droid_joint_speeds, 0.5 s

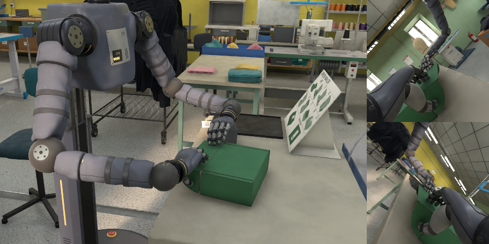R joints 9 32 -19 88 110 -71 -99, 438 -116 66, 15 64 -75, -9 77 63, 61, tips 15 9 124, 21 85 126, 4 86 125, -13 86 121, -28 88 109. L joints 13 31 -24 85 112 -72 -100, 445 105 67, 12 -65 -75, 13 76 -63, 60, tips 15 -10 124, 21 -85 125, 4 -85 125, -12 -86 122, -28 -88 109. Torso joints 761. Base. Camera 769 -1064 591, -34 88 -34, 93 37 2

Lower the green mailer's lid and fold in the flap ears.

[-0.02, 0.09, 0.10, -0.08, 0.10, -0.13, -0.09, 0.37, -0.002, 0.001, -0.001, 0.000, 0.000, 0.000, 0.000, 0.000, 0.000, 0.000, 0.000, 0.000, 0.000, 0.000, 0.000, 0.02, -0.11, -0.08, 0.05, -0.12, 0.11, 0.09, 0.37, 0.001, 0.002, 0.001, 0.000, 0.000, 0.000, 0.000, 0.000, 0.000, 0.000, 0.000, 0.000, 0.000, 0.000, 0.000, 0.000, 0.000, 0.000, 0.000]
